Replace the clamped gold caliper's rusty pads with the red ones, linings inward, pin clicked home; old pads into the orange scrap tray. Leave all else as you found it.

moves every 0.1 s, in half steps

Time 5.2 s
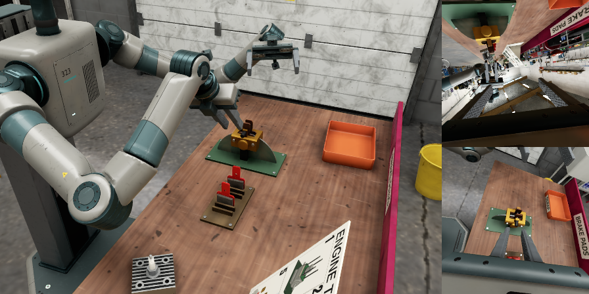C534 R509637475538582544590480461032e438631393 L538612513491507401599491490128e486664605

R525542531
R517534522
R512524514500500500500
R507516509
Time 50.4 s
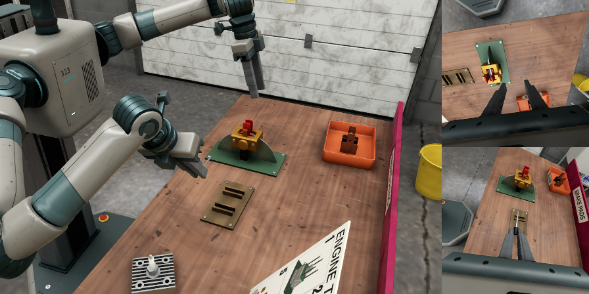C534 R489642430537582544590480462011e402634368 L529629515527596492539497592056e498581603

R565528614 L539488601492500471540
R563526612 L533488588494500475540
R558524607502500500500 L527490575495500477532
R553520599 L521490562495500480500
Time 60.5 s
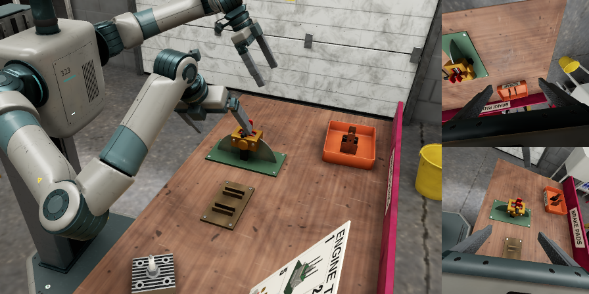C534 R502630459537581545590480462128e429627383 L539626538550586486538493592128e489587629

done
